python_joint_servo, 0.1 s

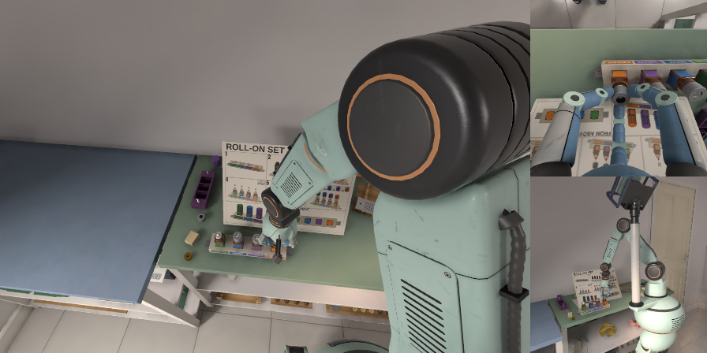R joints -33 28 128 -13 17 -16, 333 213 898, 7 2 -100, 49 87 5, 22, tips 0 -16 146, 18 11 146, -17 10 146. Torso joints 316. Base. Camera 44 218 1562, 62 7 -78, 11 -99 0
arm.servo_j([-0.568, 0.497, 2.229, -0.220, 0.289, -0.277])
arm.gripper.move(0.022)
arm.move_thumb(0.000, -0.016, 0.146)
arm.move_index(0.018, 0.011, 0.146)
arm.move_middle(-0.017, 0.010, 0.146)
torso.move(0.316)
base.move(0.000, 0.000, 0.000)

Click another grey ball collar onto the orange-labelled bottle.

arm.servo_j([-0.567, 0.518, 2.228, -0.237, 0.267, -0.261])
arm.gripper.move(0.007)
arm.move_thumb(0.000, -0.012, 0.144)
arm.move_index(0.012, 0.008, 0.143)
arm.move_middle(-0.010, 0.007, 0.144)
